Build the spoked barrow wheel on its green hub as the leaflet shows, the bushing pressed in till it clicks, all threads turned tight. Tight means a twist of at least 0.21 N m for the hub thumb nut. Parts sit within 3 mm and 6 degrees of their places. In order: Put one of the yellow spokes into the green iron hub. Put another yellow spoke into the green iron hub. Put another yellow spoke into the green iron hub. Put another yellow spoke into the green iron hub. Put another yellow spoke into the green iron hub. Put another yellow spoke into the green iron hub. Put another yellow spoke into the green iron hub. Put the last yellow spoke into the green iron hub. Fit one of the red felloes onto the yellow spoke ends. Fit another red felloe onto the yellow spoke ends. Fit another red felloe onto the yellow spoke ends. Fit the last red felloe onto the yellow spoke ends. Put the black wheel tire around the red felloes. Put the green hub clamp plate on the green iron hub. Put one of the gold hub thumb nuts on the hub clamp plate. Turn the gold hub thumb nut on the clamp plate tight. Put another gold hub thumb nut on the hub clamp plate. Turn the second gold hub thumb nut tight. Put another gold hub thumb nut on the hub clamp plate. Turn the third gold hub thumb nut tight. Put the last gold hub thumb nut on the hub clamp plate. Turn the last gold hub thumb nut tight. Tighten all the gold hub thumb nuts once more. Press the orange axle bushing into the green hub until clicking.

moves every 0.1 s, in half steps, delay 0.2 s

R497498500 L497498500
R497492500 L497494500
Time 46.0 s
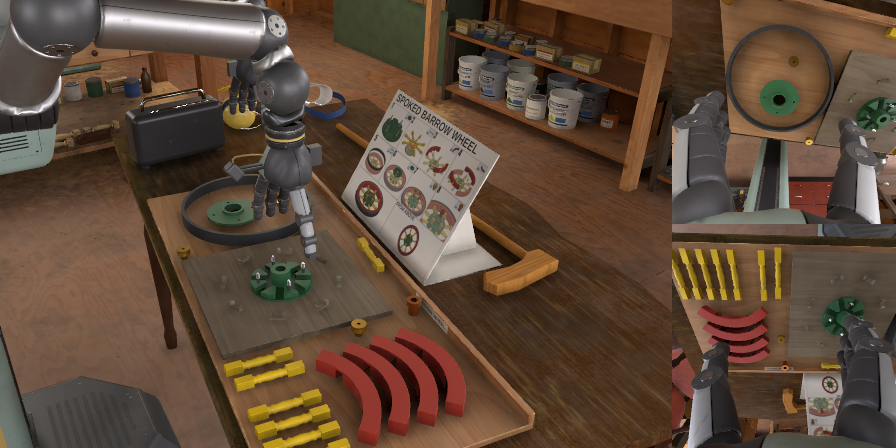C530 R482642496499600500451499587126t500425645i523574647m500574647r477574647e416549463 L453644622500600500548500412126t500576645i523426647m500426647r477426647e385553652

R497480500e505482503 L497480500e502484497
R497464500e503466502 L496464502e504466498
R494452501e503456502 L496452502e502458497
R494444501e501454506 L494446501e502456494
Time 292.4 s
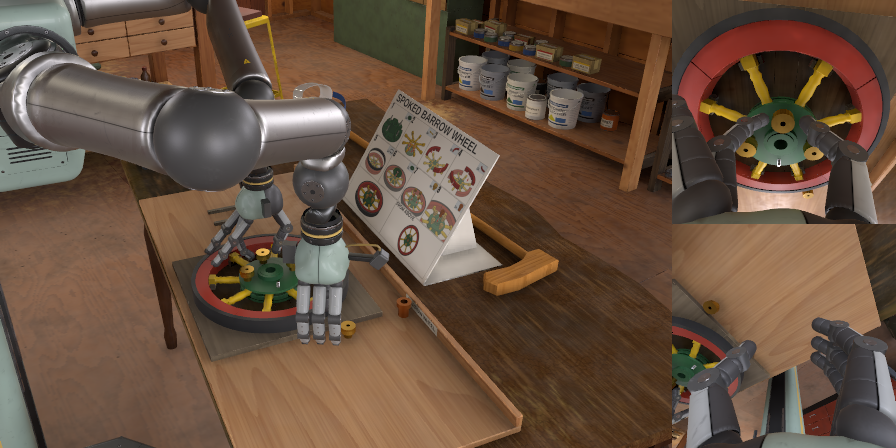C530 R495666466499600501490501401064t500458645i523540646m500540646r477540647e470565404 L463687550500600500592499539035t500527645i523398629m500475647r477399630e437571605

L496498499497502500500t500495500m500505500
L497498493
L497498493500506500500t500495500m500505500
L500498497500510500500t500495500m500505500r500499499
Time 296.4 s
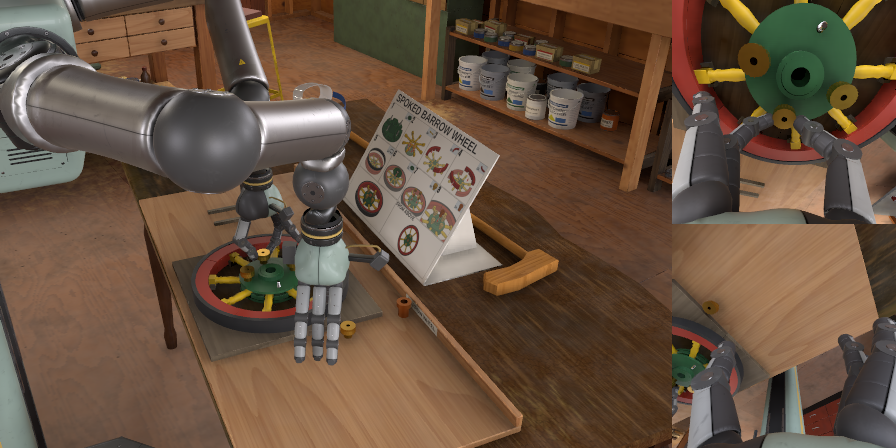C530 R495666466499600501490501401126t500429646i523600631m500573647r477595634e470565403 L462687551500600501423501436020t500520644i523416643m500482646r477411640e439560597

R501502513500508500500t500504499m500495500r500502498 Lt500496499i500499499m500509497
R503506527500520500500t500507499m500491500 L498496496t500501500i500499500m500500501
R510512549498538499500t500510500m500490500 L498494499m500499500
R516518570498554499500t500510500m500489500 L498492499t500501500i500498499
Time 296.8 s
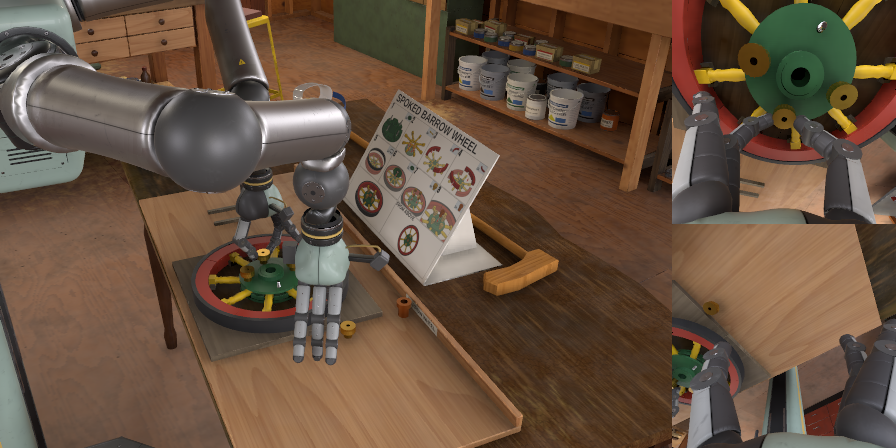C530 R495667468499600501485501401124t500428645i523603629m500570647r477600632e472565406 L462687551500600501423501436021t500520644i523417644m500481647r477411640e439560597

R520524590501566498500t500509500m500489500 L498488499t500501500m500500499
R523528599501574498500t500507500m500489500 L497482500t500503500i500496498m500497499r500498498
R523534599500576497500t500506500m500489500e552516606 L497474500t500507500i500493495m500493499r500495496
R522542594500572497500t500506500m500489500e543522602 L497468500t500507500i500490493m500492500r500491493
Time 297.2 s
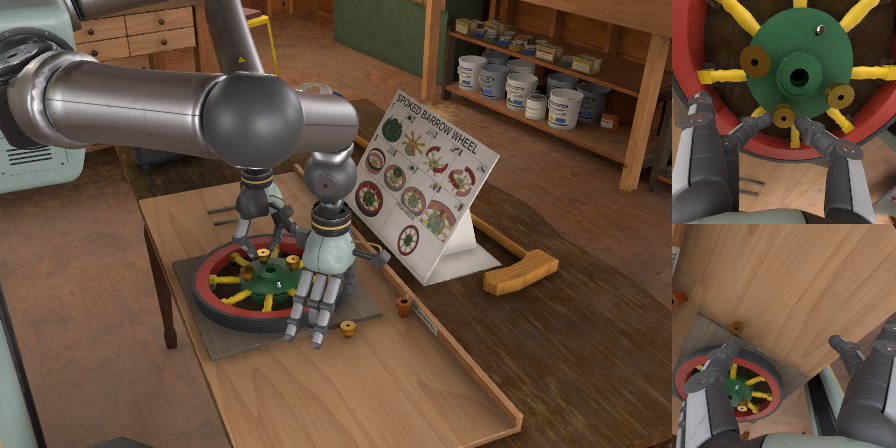C530 R499672484499600501445500416100t500439645i523603629m500557647r477600632e484566424 L462685551500600501423500436024t500522645i523415643m500480647r477411640e439559598

R516554575501556498500t500507499m500489500 L496462502500498500500t500506500i500492495r500491493
R510564551501540498500t500508499m500488500 L494456505500496500500i500488491
R506558529501524498500t500508500m500488500 L489446522500482500500m500499500r500495496
R500544510t500508500m500488500 L484442543500464500500r500490491
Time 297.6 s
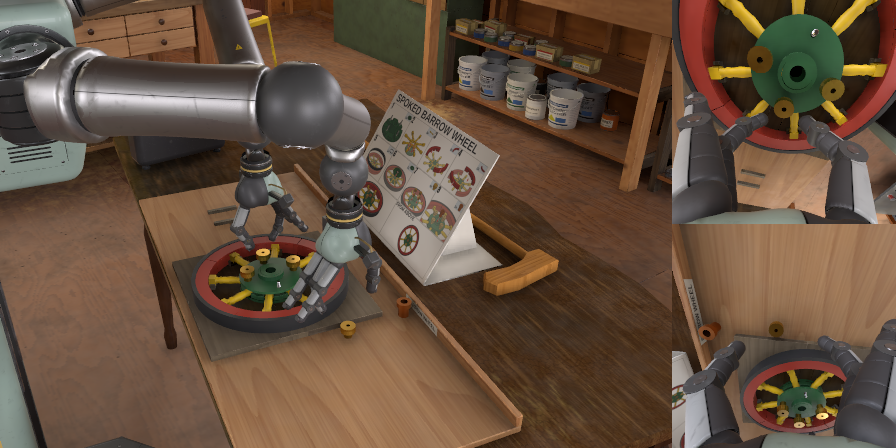C530 R504683503499600500413499451081t500446645i523603629m500544647r477600632e490573443 L462678551500600501424500435038t500528645i523408638m500472646r477407637e437553600

R498524503t500509500m500488500 L477452570500442500500i500495496
R497510500t500509500m500495500 L472468591498426499500
Rt500509500m500495500 L468482600498418499500i500497497r500493494
Rt500509500m500497500 L467488602500414500500
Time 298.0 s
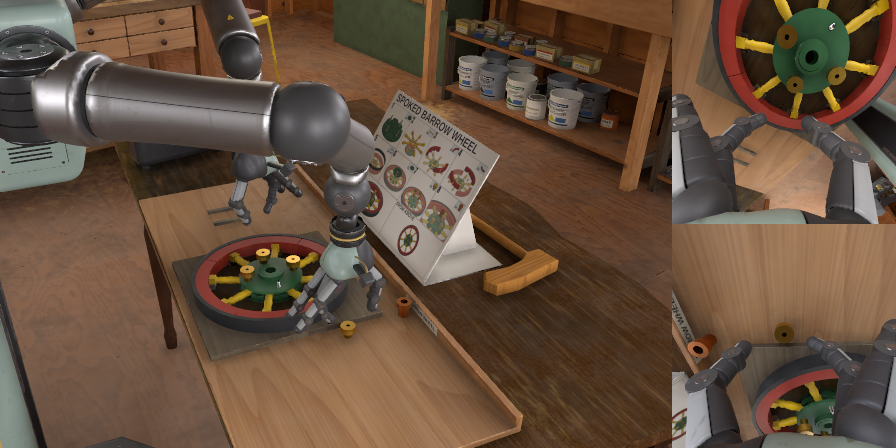C530 R504692505499600500410499457058t500455645i523603629m500531647r477600632e491578446 L459667563500600501449501414040t500529645i523400631m500472646r477403634e427547615

Rt500510500 L467492602499414502500r500496496e426524590
Rt500511500 L468490600500416500500i500497497e420526585
Rt500506499i500499501m500490498r500502498 L468490597500416500500e421528574
Rt500501500m500499500r500503497 L469490598500416500500e417536569
